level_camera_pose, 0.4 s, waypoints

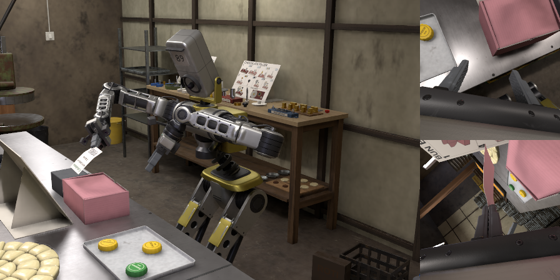R -418 483 1769, 5 24 -97, 40 88 24, 0. L -200 509 1636, -57 82 -1, -2 0 100, 75. Base. Camera 703, 0 25 97, 100 0 0
R395621692505524403540588524000 L450627659443582499498500600075 B500500500

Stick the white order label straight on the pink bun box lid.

R397620690505526404542587526000 L450627659442582499499500600075
